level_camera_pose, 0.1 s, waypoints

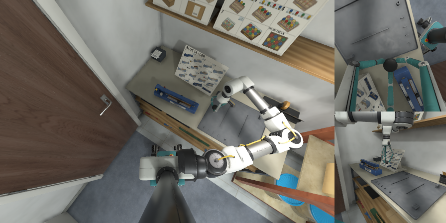R 369 921 391, 0 100 -1, -99 0 -11, 37, tips 0 -25 198, 22 12 199, -21 13 199. Base. Camera 1100, -1 93 36, 100 1 0
R592730348500600499401500489037t500500500i500500500m500500500 B500500500

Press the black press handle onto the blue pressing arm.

R571722358500600500400500495024t500515496i480489493m518488494
